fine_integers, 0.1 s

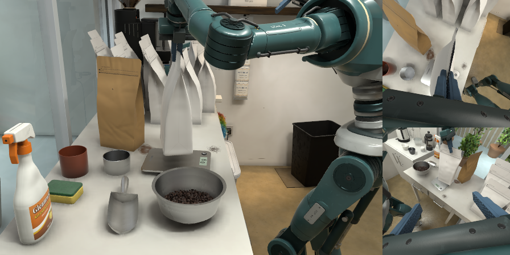R 328 -92 472, 20 80 -56, 95 -2 32, 110. L 451 361 355, 36 -26 -90, -59 -80 0, 3. Camera -312 1075 527, 65 -67 -36, -71 -70 2
32751,-9171,47182,-16075,-18611,-11598,11000,45099,36084,35505,27816,-9171,6511,294

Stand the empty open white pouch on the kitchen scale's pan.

32757,-9181,47200,-16078,-18614,-11600,11000,44392,38049,35005,28143,-8469,6587,424
